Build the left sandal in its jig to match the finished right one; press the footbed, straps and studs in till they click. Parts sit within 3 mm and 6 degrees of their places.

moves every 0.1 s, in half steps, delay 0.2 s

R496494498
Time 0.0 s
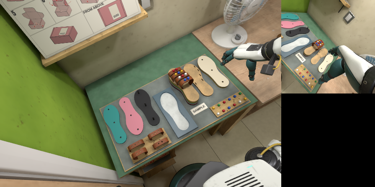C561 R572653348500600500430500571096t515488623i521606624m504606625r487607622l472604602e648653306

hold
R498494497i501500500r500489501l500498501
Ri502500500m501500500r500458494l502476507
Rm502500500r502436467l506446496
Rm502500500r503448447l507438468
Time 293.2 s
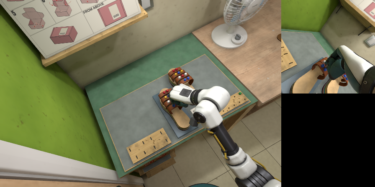C561 R511685331479597515420474554000t521544580i517548624m506543575r490540567l478539560e573681250

R501508497
R499510496
R499516496
R499522496i500502501
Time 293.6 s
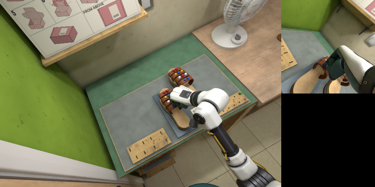C561 R511687332478596515420474554000t521544580i517547624m506543575r490540567l478539560e573682250

R501528497
hold
R501526497
hold
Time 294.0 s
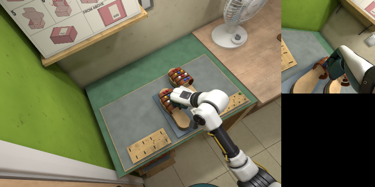C561 R511687332477596516421472554000t521544580i517548625m506543575r490540567l478539560e574682249

hold
R499500498
R502478499
R513476506
R525484512i500499500
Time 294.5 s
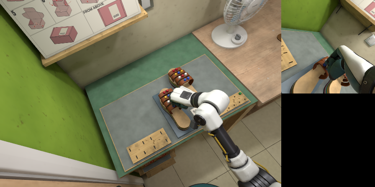C561 R511687331478596515420473554000t521544580i517549625m506543575r490540566l478539560e573682250

R523500509
R511506502
R502510496
R498510497
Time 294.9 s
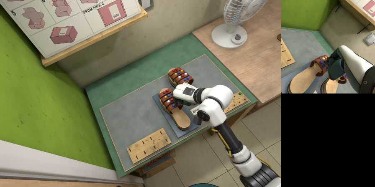C561 R515685334478597515420474554000t521544580i517547624m506543575r490540566l478539560e577682252

R498512497
R499516496
R501522497
R501526497
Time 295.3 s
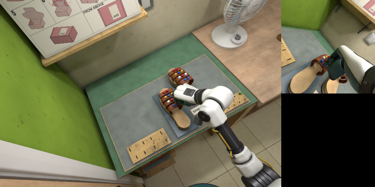C561 R515687334478596515420473554000t521544580i518547624m506543575r490540566l478539560e578682252

R501526497i499502500
hold
hold
Ri499503501
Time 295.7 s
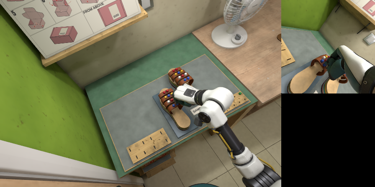C561 R515687334477596516421472554000t521544580i517547624m506543575r490540566l478539560e578682251

R501522497
R501498497
R498478501
R493476522
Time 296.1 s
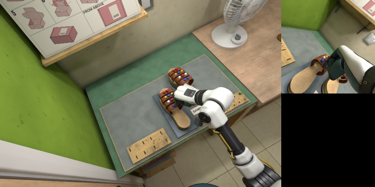C561 R515687333477596516420472554000t521544580i517548625m506543575r490540566l478539560e578682251

R489486538i499500500
R491506540i500499500
R494516531
R497518514
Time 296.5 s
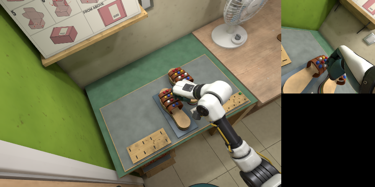C561 R514686340479597514420474554000t521544580i517549625m506543575r490540566l478539560e576679257

R499512503
R501510497
R499510496
R498512497
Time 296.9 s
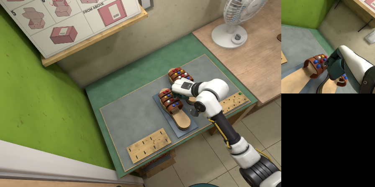C561 R513689342479597515420474554000t521544580i517548625m506543575r490540566l478539560e576678257

R498514497
R501520497i500499500
R501526497
R502526496i500501500
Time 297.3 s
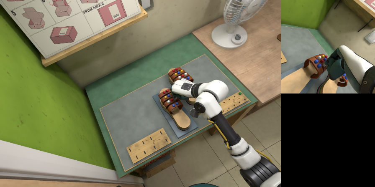C561 R513690342478596516420473554000t521544580i517548624m506543575r490540566l478539560e577679257

Ri500501500
hold
Ri500502501
hold
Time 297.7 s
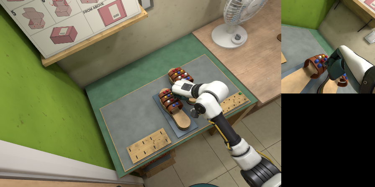C561 R513690342477596516421472554000t521544580i518546624m506543575r490540566l478539560e577679257

R501510497
R499486496i499502501
R490474492
R474478486
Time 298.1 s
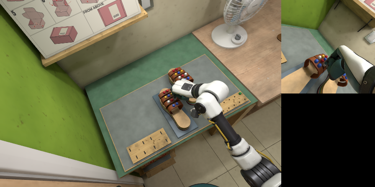C561 R514690342478596515420474554000t521544580i517548625m506543575r490540566l478539560e577678257

R472492483i500499500
R483504485
R496508493
R501510497
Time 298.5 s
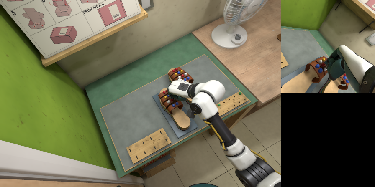C561 R509688340479597515420474554000t521544580i517548625m506543575r490540566l478539560e572678256

R502510499
R501514497
R501518497
R501524497i500502501
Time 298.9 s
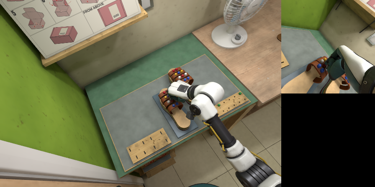C561 R509690340478596515420473554000t521544580i517547624m506543575r490540566l478539560e573679255

R501526497
R501526497
hold
hold
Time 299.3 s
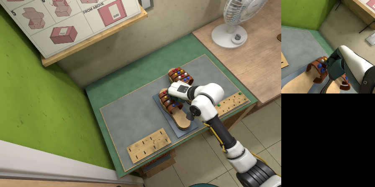C561 R509690340477596516421472554000t521544580i518547624m506543575r490540566l478539560e573679255

R501498497
R499476496i499501500
R484474491
R470484484
R473500482i500499500
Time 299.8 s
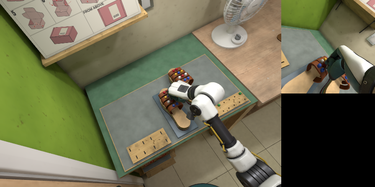C561 R509688340479597515420474554000t521544580i517548625m506543575r490540566l478539560e572678256

R489506488
R499510496i500499500
R502512499
R500512500
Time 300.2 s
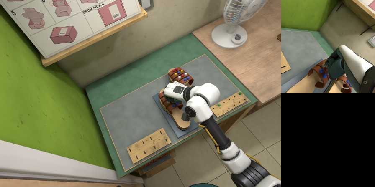C561 R505689338479597515420474554000t521544580i517548625m506543575r490540566l478539560e569678253

R501514497
R499520496i500501500
R501526497
R501526497
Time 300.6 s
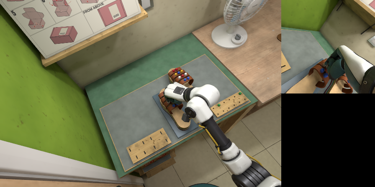C561 R505690338478596515420473554000t521544580i517547624m506543575r490540566l478539560e569678253

R502524496498500497500
hold
Ri499503501
hold
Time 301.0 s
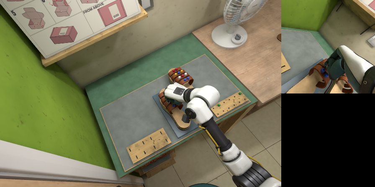C561 R505690338477596516421472554000t521544580i517546624m506543575r490540566l478539560e569679253

R501510497
R501484497i499503501
R496474508
R486478526
R483498535i500499500
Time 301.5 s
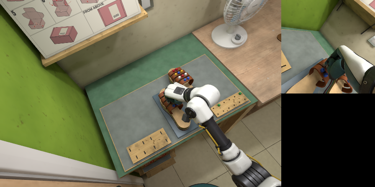C561 R505688339479597515420474554000t521544580i517549625m506543575r490540566l478539560e568678254

R483512533
R489518519
R496516508
R500512500
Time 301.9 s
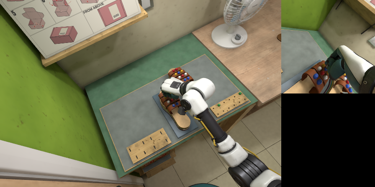C561 R502690345479597514420474554000t521544580i517548625m506543575r490540566l478539560e566674259

R501508497
R499510496
R498512497
R499518496i500499500
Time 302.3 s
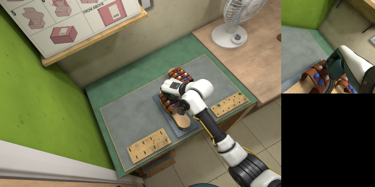C561 R502692346479597515420474554000t521544580i517548625m506543575r490540566l478539560e566674259

R501524497
R501526497
hold
Ri500501500
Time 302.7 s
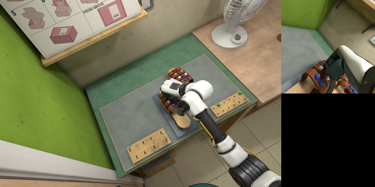C561 R502693346478596516421472554000t521544580i517547624m506543575r490540566l478539560e566674258

hold
Ri500502501
hold
R501520494
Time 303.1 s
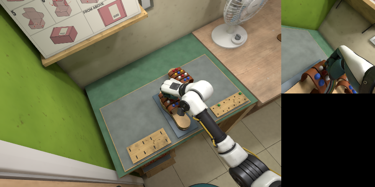C561 R502693346478596516421472554000t521544580i518546624m506543575r490540566l478539560e567674258

R501498494i499503501
R502476496i499503501
R515474504
R527482511
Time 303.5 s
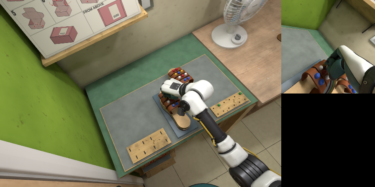C561 R502692346479597515420474554000t521544580i517549625m506543575r490540566l478539560e566674259

R524500508i500499500
R510506501
R501510497
R498510497
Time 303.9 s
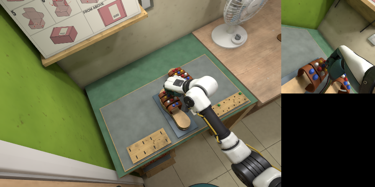C561 R506691348479597515420474554000t521544580i517548625m506543575r490540566l478539560e570674260

R498512497
R499514496i500499500
R499520496
R501526497
